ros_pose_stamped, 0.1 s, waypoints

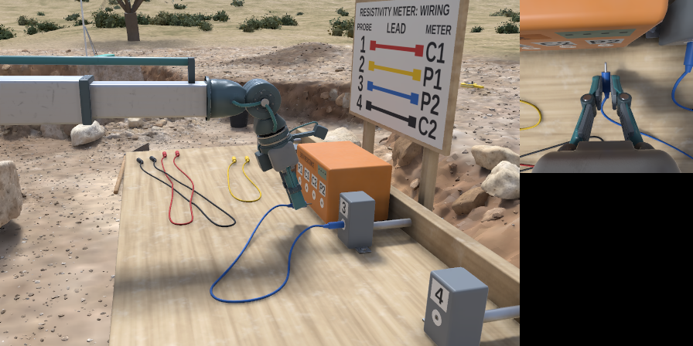R 959 -43 52, 35 -1 -94, -1 -100 0, 12. Base. Camera 654 -941 411, 23 92 -30, 97 -24 0
pose: {position: {x: 0.9587, y: -0.0426, z: 0.0524}, orientation: {x: 0.984, y: -0.004, z: 0.175, w: 0.002}}
gripper: {position: 0.0117}
base: {forward: 0.0000, left: 0.0000, turn_left: 0.000}

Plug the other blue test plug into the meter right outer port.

pose: {position: {x: 0.9658, y: -0.0433, z: 0.0524}, orientation: {x: 0.984, y: -0.004, z: 0.175, w: 0.002}}
gripper: {position: 0.0000}
base: {forward: 0.0002, left: 0.0000, turn_left: 0.000}
